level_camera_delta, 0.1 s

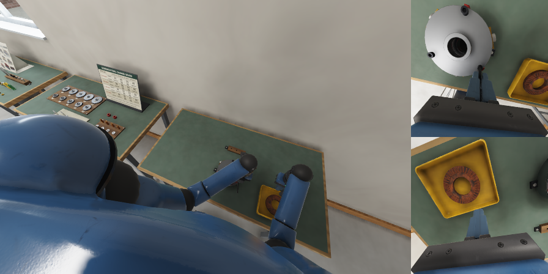R 403 783 209, -1 100 0, -87 0 50, 0. L 186 774 252, 0 100 0, 95 0 -31, 8. Base. Camera 1759, 0 82 58, 100 0 0

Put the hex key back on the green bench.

R499500500500500500500 L499500500500496500492 B500500500
